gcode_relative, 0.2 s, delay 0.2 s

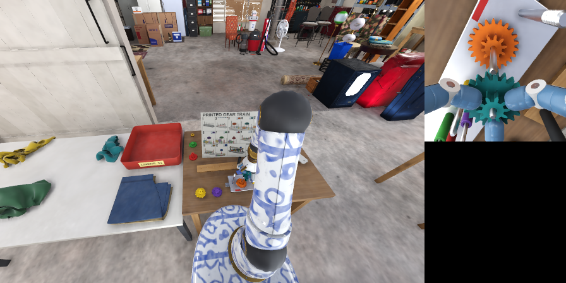R 395 -100 83, 2 -1 -100, 100 2 2, 24, tips 0 -22 131, 16 9 132, -17 9 132. Base. Camera 19 142 780, 67 -8 -73, -11 -99 0

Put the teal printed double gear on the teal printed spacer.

G91 G1 X-0.4 Y0.0 Z-13.2 A0.0 B0.0 C0.0 S8.9
